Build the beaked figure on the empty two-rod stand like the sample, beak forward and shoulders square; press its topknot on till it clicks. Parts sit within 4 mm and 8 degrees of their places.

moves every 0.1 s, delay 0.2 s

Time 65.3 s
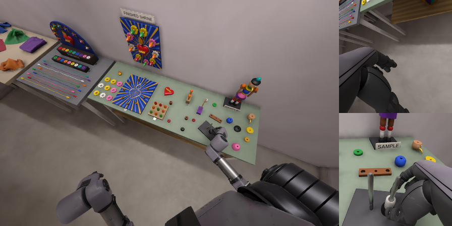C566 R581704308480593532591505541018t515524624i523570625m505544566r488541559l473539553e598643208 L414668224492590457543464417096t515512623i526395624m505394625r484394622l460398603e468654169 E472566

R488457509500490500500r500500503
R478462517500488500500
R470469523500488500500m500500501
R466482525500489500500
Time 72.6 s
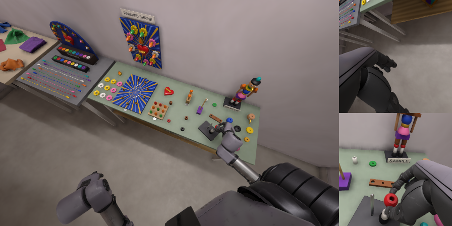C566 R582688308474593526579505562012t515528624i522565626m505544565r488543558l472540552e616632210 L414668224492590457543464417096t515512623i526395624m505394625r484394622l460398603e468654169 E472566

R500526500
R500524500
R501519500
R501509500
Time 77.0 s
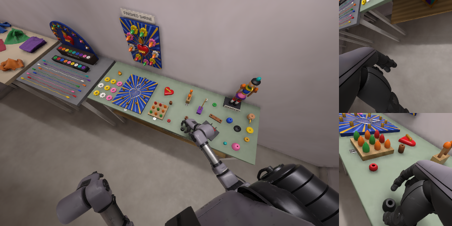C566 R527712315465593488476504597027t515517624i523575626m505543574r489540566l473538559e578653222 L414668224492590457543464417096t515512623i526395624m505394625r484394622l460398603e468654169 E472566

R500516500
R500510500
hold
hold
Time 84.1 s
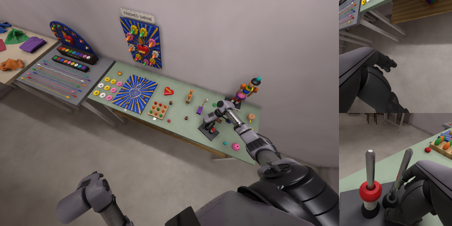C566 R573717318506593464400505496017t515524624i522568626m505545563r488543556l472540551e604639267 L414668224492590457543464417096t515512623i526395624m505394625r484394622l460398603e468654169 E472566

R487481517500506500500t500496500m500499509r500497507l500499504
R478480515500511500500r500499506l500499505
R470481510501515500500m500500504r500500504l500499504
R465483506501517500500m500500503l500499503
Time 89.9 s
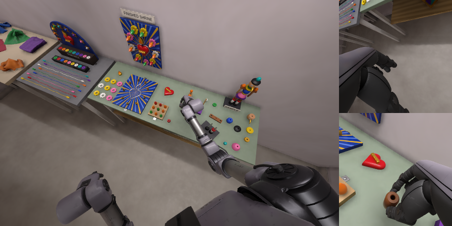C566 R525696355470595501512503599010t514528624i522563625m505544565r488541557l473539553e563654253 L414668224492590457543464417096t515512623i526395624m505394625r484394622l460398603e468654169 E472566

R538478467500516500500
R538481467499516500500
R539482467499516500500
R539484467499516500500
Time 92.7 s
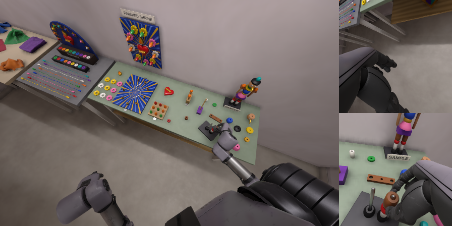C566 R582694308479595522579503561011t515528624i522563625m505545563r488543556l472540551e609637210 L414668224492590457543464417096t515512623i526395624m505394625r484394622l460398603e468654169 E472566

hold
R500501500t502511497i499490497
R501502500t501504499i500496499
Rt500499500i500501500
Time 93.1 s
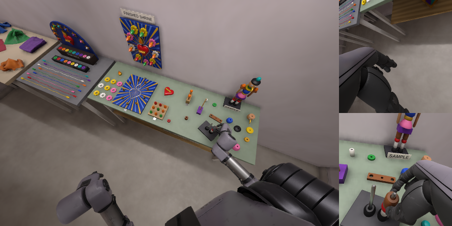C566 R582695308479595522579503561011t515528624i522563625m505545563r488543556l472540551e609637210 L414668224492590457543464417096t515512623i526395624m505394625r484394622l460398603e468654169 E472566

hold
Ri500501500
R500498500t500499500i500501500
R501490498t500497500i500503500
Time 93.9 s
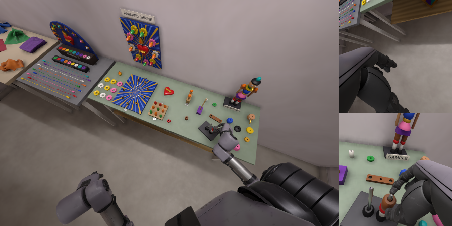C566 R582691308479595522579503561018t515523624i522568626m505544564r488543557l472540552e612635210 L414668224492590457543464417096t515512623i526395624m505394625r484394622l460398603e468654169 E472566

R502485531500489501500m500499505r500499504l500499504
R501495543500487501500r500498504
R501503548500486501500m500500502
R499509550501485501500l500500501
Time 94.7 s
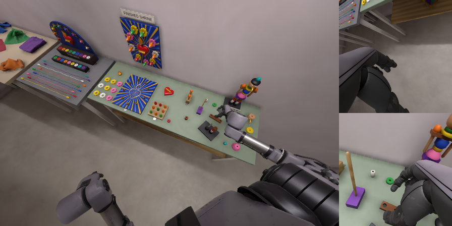C566 R584684336470594514554505584025t515519624i523574626m505543574r489540566l473538559e632621243 L414668224492590457543464417096t515512623i526395624m505394625r484394622l460398603e468654169 E472566

R498522546501485501500
R498522543501486501500
R499522541501486501500
R499522538501487501500
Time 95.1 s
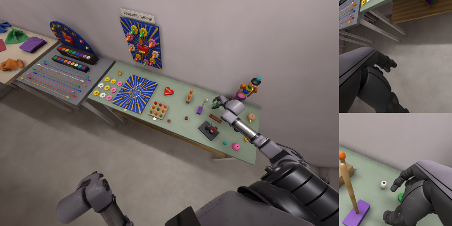C566 R583693357466594507533505594025t515519624i523574626m505544574r489540566l473538560e620632254 L414668224492590457543464417096t515512623i526395624m505394625r484394622l460398603e468654169 E472566

R498521534500489501500
R497521526500490500500
R498517517501492500500
R499511507
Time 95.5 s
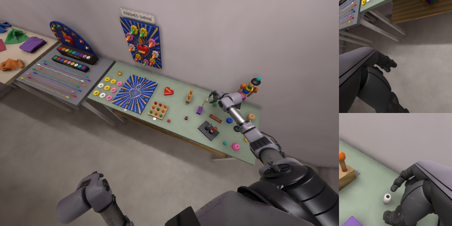C566 R583702374463593500514506599025t515519624i523574626m505544574r489540566l473538560e606637270 L414668224492590457543464417096t515512623i526395624m505394625r484394622l460398603e468654169 E472566

R500504502
hold
hold
R498506504t500502500i500499500
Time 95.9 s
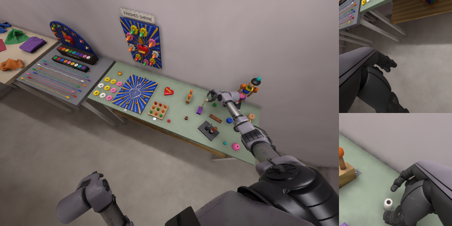C566 R582707378463593498506505600025t515519624i523574626m505544574r489540566l473538560e600637277 L414668224492590457543464417096t515512623i526395624m505394625r484394622l460398603e468654169 E472566

R497512507t500501500
R497516505t500506499i500495499m500500499r500500499l500500499
R499518502t500501500i500499500m500500501r500500501l500499500
R500518500
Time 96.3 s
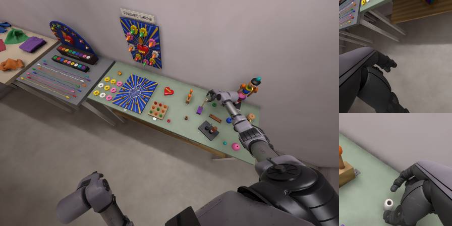C566 R582710380463593498507505600023t515520624i523573626m505544574r489540566l473538560e596637279 L414668224492590457543464417096t515512623i526395624m505394625r484394622l460398603e468654169 E472566

R500516500t500505499i500495499m500500499r500500499l500500499
R500509500t499500500i500499500m500501500r500501500l500501500
R500503500t500502500i500498500m500500499
Rt501506499i500495499m500500499r500500499l500500499
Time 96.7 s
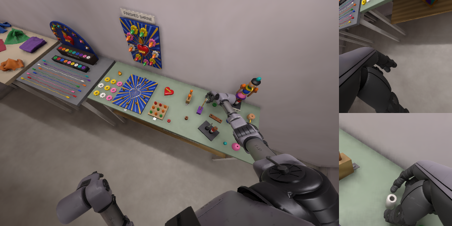C566 R581717380463593498507505600019t515523624i523570625m505544574r489540566l473537559e590637284 L414668224492590457543464417096t515512623i526395624m505394625r484394622l460398603e468654169 E472566

Rt500501500i500499500m500499500r500499500l500499500
Ri500501501m500500501
Rt500500501i500500501r500500501l500500501
Rt500502501i500497501
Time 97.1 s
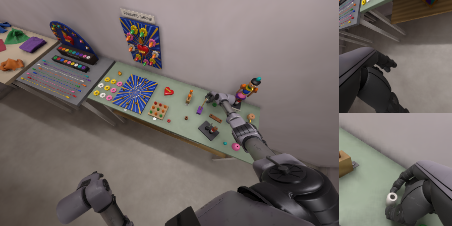C566 R581718380463593498507505600013t515527624i522567625m505543573r489540566l473537559e590637284 L414668224492590457543464417096t515512623i526395624m505394625r484394622l460398603e468654169 E472566

Rt500504500i500495500
Rt500505500i500495500
Rt500505500i500494500
Ri500495500
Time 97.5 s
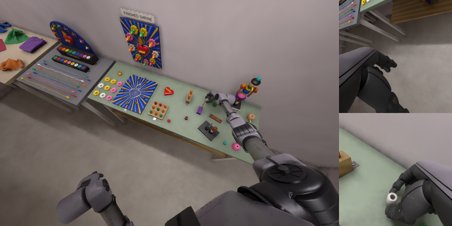C566 R581718380463593498507505600011t515528624i522564626m505544574r489540566l473537560e590637284 L414668224492590457543464417096t515512623i526395624m505394625r484394622l460398603e468654169 E472566

Rt500500499i500498499
Rt500506498i499493497m500500499r500500499l500500499
Rt501512496i499489495m500500497r500500497l500500497
R500498500t502515496i499487495
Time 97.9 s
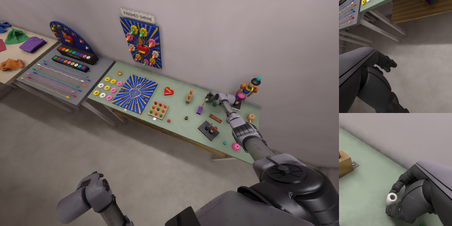C566 R581718380463593498507505600007t515530624i522561626m505544574r489540566l473537560e590637284 L414668224492590457543464417096t515512623i526395624m505394625r484394622l460398603e468654169 E472566

R500490499500498500500m500500497r500500497l500500497
R500481498500495500500m500500497r500500497l500500498
R500474494499489500500m500500497r500500497l500500498
R499469490499484500500m500500497r500500497l500500498
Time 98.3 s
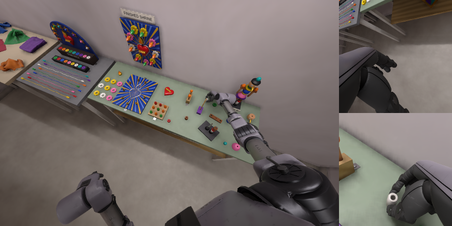C566 R581715380463593497504505600005t514532624i522559625m505544571r489540563l473537556e591637283 L414668224492590457543464417096t515512623i526395624m505394625r484394622l460398603e468654169 E472566

R499468488500482500500
R498468487500482501500m500500497r500501497l500501498
R497468487500481501500
R498468487500481500500m500500497r500501498l500501498
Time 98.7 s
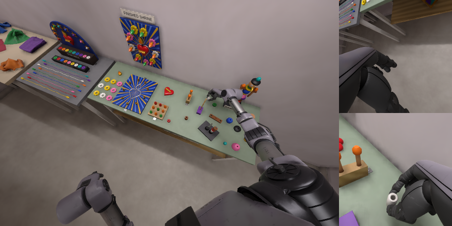C566 R581702375466593489482505598005t514532624i522559625m505544567r489540559l473538554e602634279 L414668224492590457543464417096t515512623i526395624m505394625r484394622l460398603e468654169 E472566

R498469486499482500500
R498470485499482501500m500501498r500501499l500501499
R497471483499481501500
R497472481500482501500
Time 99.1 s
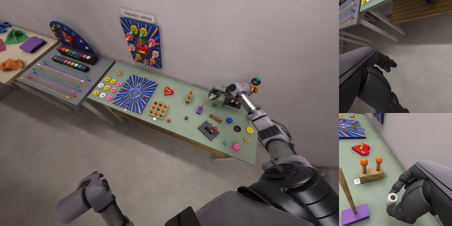C566 R580688369470593480456506590005t514532624i522559625m505544564r488541557l473539552e613626278 L414668224492590457543464417096t515512623i526395624m505394625r484394622l460398603e468654169 E472566

R497474478500482501500
R497477474499481501500
R496482472499481501500
R495488469499481500500
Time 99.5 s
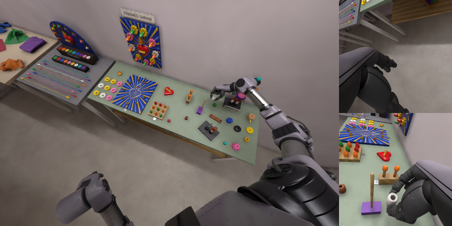C566 R579677360476593473433505574006t514532624i522559625m505545563r488542556l472539551e623617278 L414668224492590457543464417096t515512623i526395624m505394625r484394622l460398603e468654169 E472566

R495494467500482500500
R495498466500482501500
R496501467499482501500
R495503467499482500500t504514496r500501499l500501499
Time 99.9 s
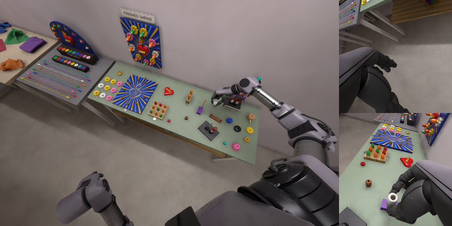C566 R577673346485593467416505553006t514532624i522559625m505545563r488542556l472539551e630607277 L414668224492590457543464417096t515512623i526395624m505394625r484394622l460398603e468654169 E472566

R494504466499482500500
R495506467500482500500
R496508468500482501500
R496510470499483501500
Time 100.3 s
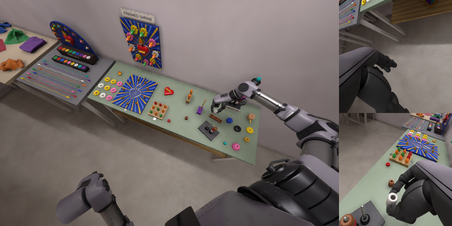C566 R575674331495593464404506528006t515532624i522560625m505545563r488543556l472540551e634602275 L414668224492590457543464417096t515512623i526395624m505394625r484394622l460398603e468654169 E472566

R496513476499485500500
R496514483500487500500
R498509491500493500500
hold
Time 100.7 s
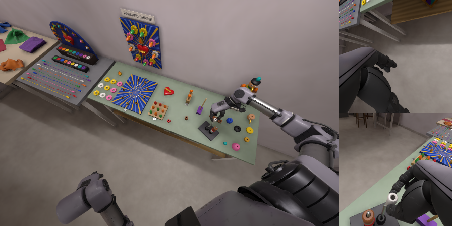C566 R574679319503593463400505504006t515532624i522560625m505545563r488543555l472540550e633606272 L414668224492590457543464417096t515512623i526395624m505394625r484394622l460398603e468654169 E472566

R501500501
hold
R500501500
R500503500500499500500
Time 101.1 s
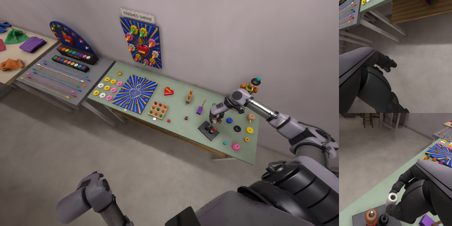C566 R574681318505593463400505500006t515532624i522560625m505545563r488543555l472540550e632610270 L414668224492590457543464417096t515512623i526395624m505394625r484394622l460398603e468654169 E472566

R499505500
R499505500
R500506500
R500507500
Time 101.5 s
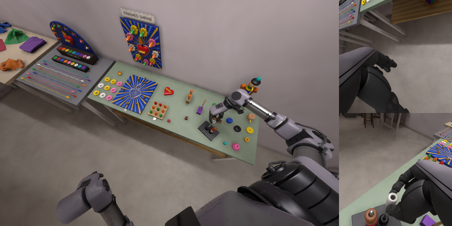C566 R574682318505593463400505499006t515532624i522560625m505545563r488543555l472540550e631612270 L414668224492590457543464417096t515512623i526395624m505394625r484394622l460398603e468654169 E472566

R500509500
R500513500
R500518500
R500526500
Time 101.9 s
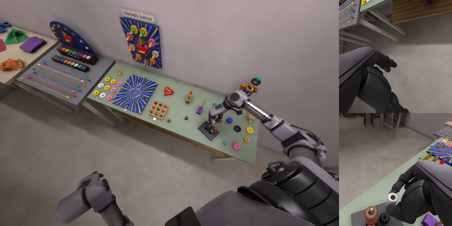C566 R574686318505593463400505499006t515532624i522560625m505545563r488543555l472540550e629616269 L414668224492590457543464417096t515512623i526395624m505394625r484394622l460398603e468654169 E472566

R500531500
R500532500
R500532500
R500528500
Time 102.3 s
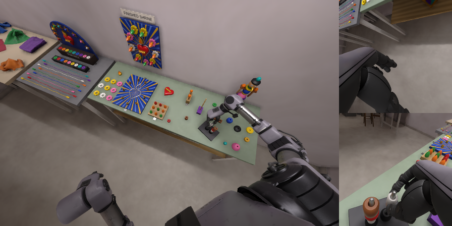C566 R574697318505593463400505499006t515532624i522560625m505545563r488543555l472540550e621626266 L414668224492590457543464417096t515512623i526395624m505394625r484394622l460398603e468654169 E472566

R500521500
R500511500
hold
hold
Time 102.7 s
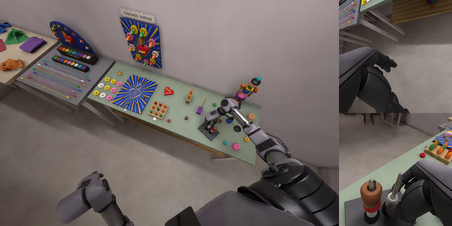C566 R574708318505593463400505499006t515532624i522560625m505545563r488543555l472540550e613634265 L414668224492590457543464417096t515512623i526395624m505394625r484394622l460398603e468654169 E472566

hold
R500501501t501507498i499494498
R500502501t500499500i500499500
Ri500501500
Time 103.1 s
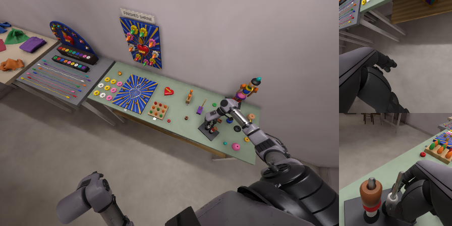C566 R574709318505593463400505499006t515532624i522560625m505545563r488543555l472540550e612635265 L414668224492590457543464417096t515512623i526395624m505394625r484394622l460398603e468654169 E472566

hold
Rt500499500i500501500
R500498501i500501500
R499492506t500495500i500505500m500500501r500500501
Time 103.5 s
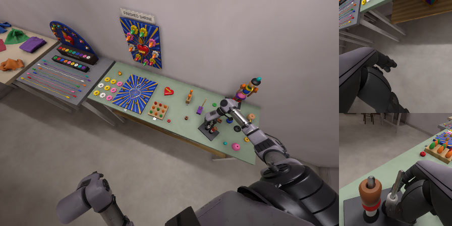C566 R574709318505593463400505499008t515530624i522562625m505545563r488543555l472540550e612635265 L414668224492590457543464417096t515512623i526395624m505394625r484394622l460398603e468654169 E472566

R496486512500501500500t500492500i501509500m500499505r500498505l500499504
R487485516500506500500t500490500i501510500m500500506r500497506l500499505
R478487515500511500500m500500506r500498507l500499505
R469492510500514500500m500500506r500499505l500499504
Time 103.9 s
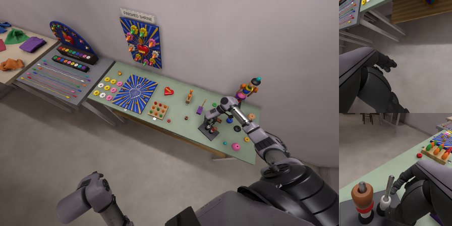C566 R572705321504593463400505501017t515524624i522569625m505544566r488541558l472540553e612634267 L414668224492590457543464417096t515512623i526395624m505394625r484394622l460398603e468654169 E472566

R462496507500517500500m500499505r500500504l500499504
R460500505500518500500i500501500l500499503
R460502504500517500500
R460503504500517501500
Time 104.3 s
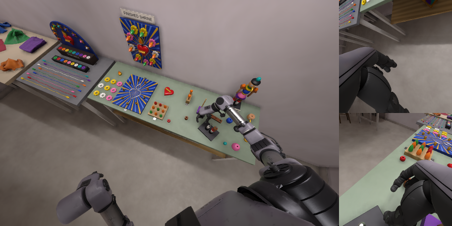C566 R558702326496593463403505523025t515519624i523573625m505544573r489540565l473538558e608637266 L414668224492590457543464417096t515512623i526395624m505394625r484394622l460398603e468654169 E472566

R460503504501517501500
R460503504501517500500
R460504503500517500500
R460504503500517500500
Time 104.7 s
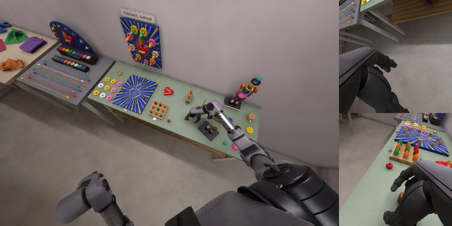C566 R540703328486593466412505548025t515519624i523574625m505543574r489540566l473538559e599644261 L414668224492590457543464417096t515512623i526395624m505394625r484394622l460398603e468654169 E472566

R460504504501517500500
R459504504501517500500
R459505503500517500500
R461506503500517500500
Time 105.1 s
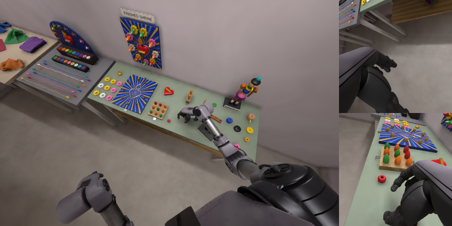C566 R522705329478593470428505569025t515519624i523574625m505543574r489540566l473538559e582652254 L414668224492590457543464417096t515512623i526395624m505394625r484394622l460398603e468654169 E472566

R464507503501516500500
R471509502501513499500
R480510501500510499500
R490507501
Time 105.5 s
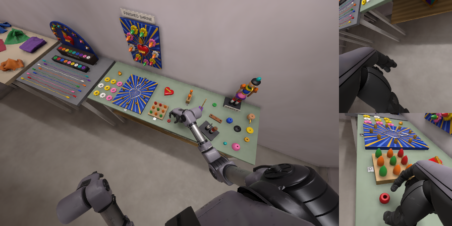C566 R505708331471593477447505585025t515519624i523574625m505543574r489540566l473538559e562655247 L414668224492590457543464417096t515512623i526395624m505394625r484394622l460398603e468654169 E472566

hold
hold
hold
R497505504
